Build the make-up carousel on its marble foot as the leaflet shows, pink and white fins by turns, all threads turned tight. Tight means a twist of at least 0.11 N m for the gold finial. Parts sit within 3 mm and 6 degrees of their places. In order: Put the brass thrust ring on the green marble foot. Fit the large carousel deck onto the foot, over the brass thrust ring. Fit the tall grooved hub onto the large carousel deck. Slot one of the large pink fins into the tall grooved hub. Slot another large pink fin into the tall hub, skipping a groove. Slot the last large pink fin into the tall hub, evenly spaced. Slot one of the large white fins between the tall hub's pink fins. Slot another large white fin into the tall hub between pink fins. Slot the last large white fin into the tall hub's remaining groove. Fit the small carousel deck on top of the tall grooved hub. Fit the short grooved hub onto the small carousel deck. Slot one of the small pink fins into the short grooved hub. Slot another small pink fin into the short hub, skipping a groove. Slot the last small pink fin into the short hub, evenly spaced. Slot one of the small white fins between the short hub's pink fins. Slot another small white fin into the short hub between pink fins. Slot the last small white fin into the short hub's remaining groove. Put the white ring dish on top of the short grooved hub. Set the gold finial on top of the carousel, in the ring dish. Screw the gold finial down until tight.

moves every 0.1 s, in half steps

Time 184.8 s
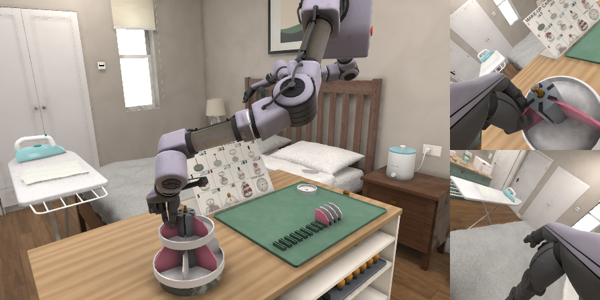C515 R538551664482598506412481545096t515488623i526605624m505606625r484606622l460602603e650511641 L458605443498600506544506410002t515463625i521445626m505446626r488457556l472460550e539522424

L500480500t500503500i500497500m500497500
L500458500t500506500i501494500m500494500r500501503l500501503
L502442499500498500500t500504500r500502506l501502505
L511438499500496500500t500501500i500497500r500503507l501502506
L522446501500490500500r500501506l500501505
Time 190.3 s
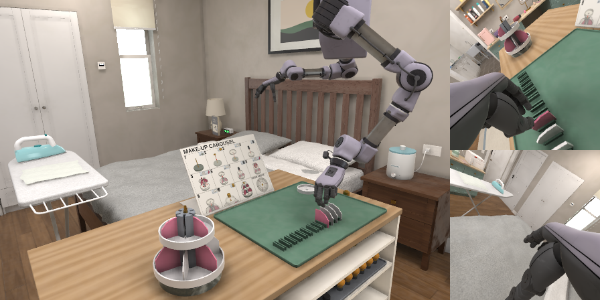C515 R560551719482598506412481544096t515488623i526605624m505606625r484606622l460602603e672511697 L586627512500600500579500561012t515467624i522439626m505439626r489460566l473462559e655516511

L492554502
L496550502
L500542500
L500532500
L499516498
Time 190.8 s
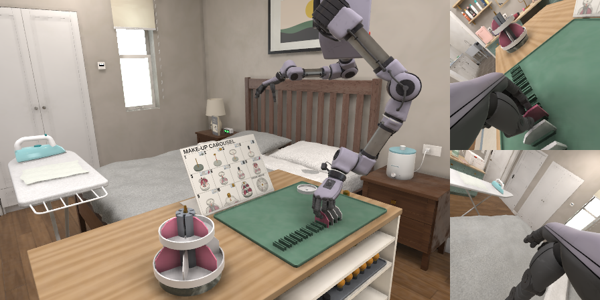C515 R560551719482598506412481544096t515488623i526605624m505606625r484606622l460602603e672511697 L586638512500600500579500561012t515467624i522439626m505439626r489460566l473462559e648524511

L502506499
hold
hold
Lt500498500i500504500m500503500
Lt500495500i499507500m500506500
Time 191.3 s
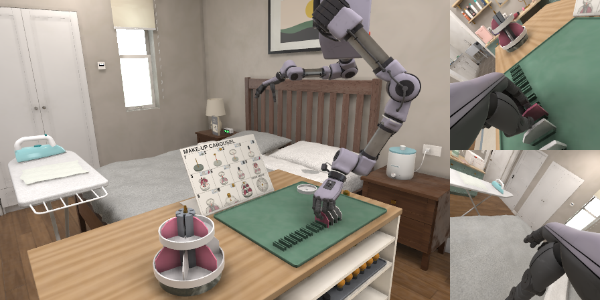C515 R560551719482598506412481544096t515488623i526605624m505606625r484606622l460602603e672511697 L586639512500600500579500561010t515466624i521441626m505441626r489460566l473462559e648524511

L501500502t500495500i499507499m500506499
L501500502497500499500t500495500i499507499m500506499
Lt500495500m500505500
L501498502498502501500t501494498i500503499m500502499
L503480501496508506500t502487495i500506497m500504497r500500497l500500498
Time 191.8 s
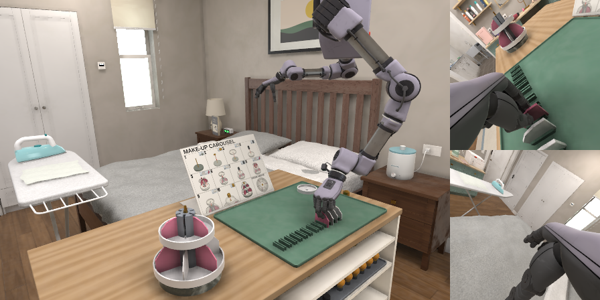C515 R560551719482598506412481544096t515488623i526605624m505606625r484606622l460602603e672511697 L586638512500600499580501560001t514463625i521447626m505447626r489460566l473462559e648524512

L501462497492514510500t503482492i499509496m500507495
L496452482490514507500r500500497l500500497
L487456466487510500500i499510496m500508496r500500497
L476458443472514486500t502484494l500500498
L469462422458522475500r500500497l500500498
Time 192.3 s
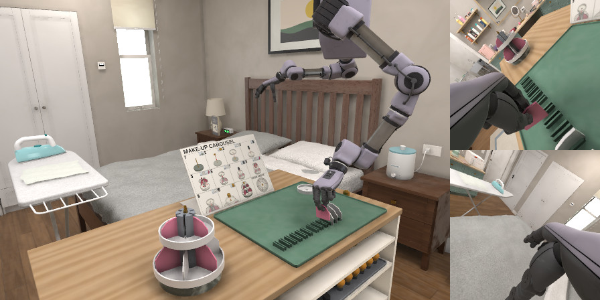C515 R560551719482598506412481544096t515488623i526605624m505606625r484606622l460602603e672511697 L583627503501598482588508548000t515461624i521447625m505447625r489460561l473462555e652518507

L466468412450528463500
L468474411448530453500m500507497r500499497l500499498
L470478415453532445500
L473480416458534436500
L473482418466536430500r500499498l500499498
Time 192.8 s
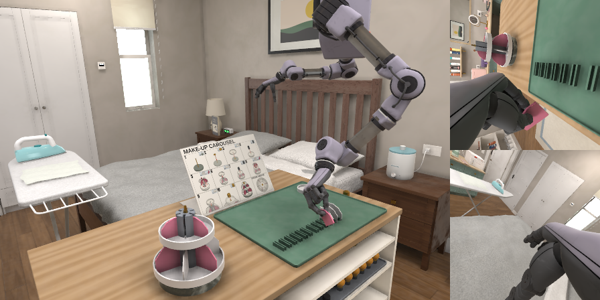C515 R560551719482598506412481544096t515488623i526605624m505606625r484606622l460602603e672511698 L576619479531575441595478522000t515461624i521447625m505447625r488459557l473461553e643521498

L478482422474536428500
L480482423483540424500
L479480426491542423500
L482478431502544422500
L484474435510546425500
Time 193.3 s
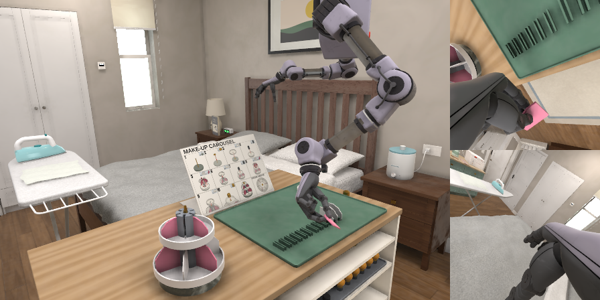C515 R560551719482598506412481544096t515488623i526605624m505606625r484606622l460602603e672511698 L572613459543543421564423493000t515461624i521447625m505447625r488458556l472461551e628522483

L483472439518548428500
L481468443523550430500
L476468452529548438500
L475466459532548444500
L470466468532546450500
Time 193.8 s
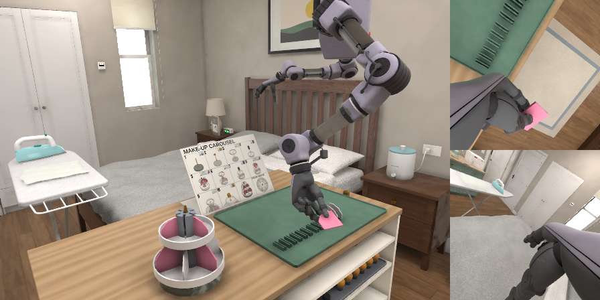C515 R560551719482598506412481544096t515488623i526605624m505606625r484606622l460602603e672511698 L566605446528541413502409458000t515461624i521447625m505447625r488458556l472461551e610511465

L466468478535544456500
L462470489538542458500
L459468497542546461500
L456470505545548464500
L454470514549552462500
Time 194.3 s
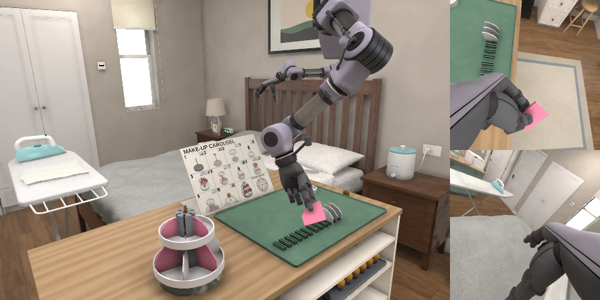C515 R560551719482598506412481544096t515488623i526605624m505606625r484606622l460602603e672511697 L556598445512561422455433441000t515461624i521447625m505447625r488458556l472461551e591496455

L454472523552552465500
L452470531559554466500
L454468534561556470500
L455466540565556473500
L458466543566554476500
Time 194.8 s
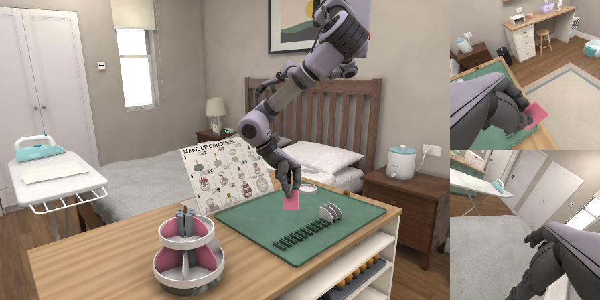C515 R560551719482598506412481544096t515488623i526605624m505606625r484606622l460602603e672511697 L543591456503593465411486456000t515461624i521447625m505447625r488458556l472461551e575487453

L459464545564550482500
L459464541558544487500
L462466533544532491500
L466474518523518494500
L469484505510508498500
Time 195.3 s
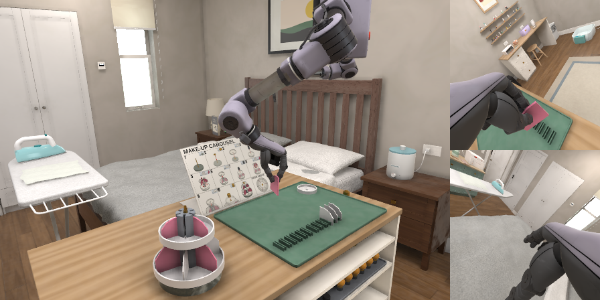C515 R560551719482598506412481544096t515488623i526605624m505606625r484606622l460602603e672511697 L533583465507600501402507483000t515461624i521447625m505447625r488458556l472461551e569489455

L482494499
L493498499
hold
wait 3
L499500498
L498500496
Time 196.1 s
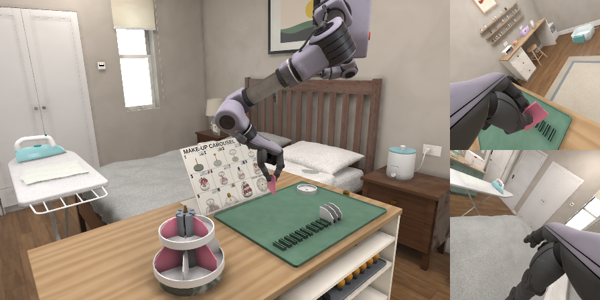C515 R560551719482598506412481544096t515488623i526605624m505606625r484606622l460602603e672511697 L532582465507600502402507483000t515461624i521447625m505447625r488458556l472461551e569491456

hold
L500500500
hold
B500501499
B503508493
B509520481
B516534467
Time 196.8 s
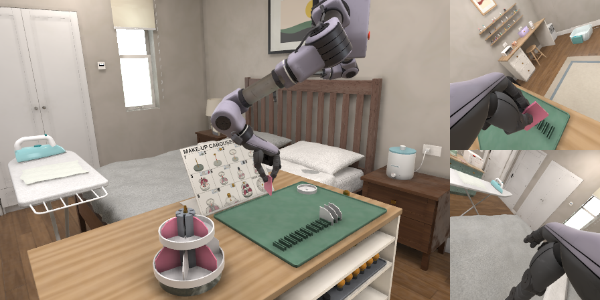C515 R561551718482598506413481545096t515488623i526605624m505606625r484606622l460602603e672511694 L527583465507600502401507486000t515461624i521447625m505447625r488458556l472461551e563491455

B522545455
B525552449
B526553448
B525552449
B522545455
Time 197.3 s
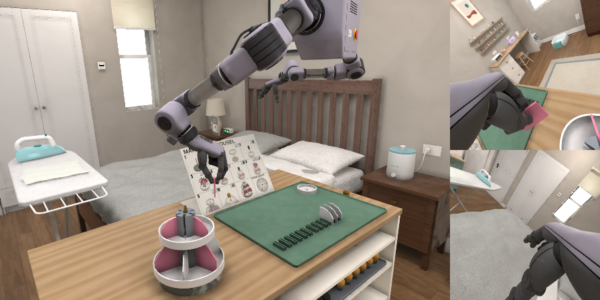C515 R563551708483598509422481560096t515488623i526605624m505606625r484606622l460602603e669511665 L485582465507600500400507503000t515461624i521447625m505447625r488458556l472461551e520491449

Lt501484494i499511496r500499500l500499500 B516533467
B509520480
hold
hold
hold
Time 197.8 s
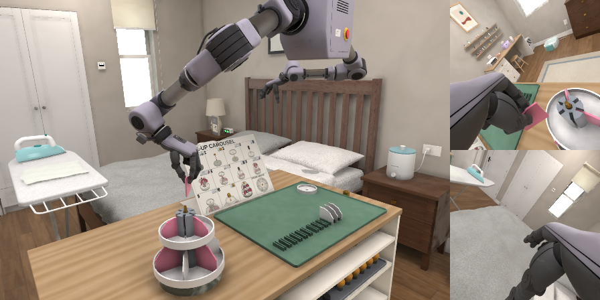C515 R564551704484598510427481565096t515488623i526605624m505606625r484606622l460602603e666511654 L470582467508600500401508510000t514461624i521447626m505447625r488457556l472460551e503491449

hold
hold
hold
L496510482497496499500
L493522466497492497500
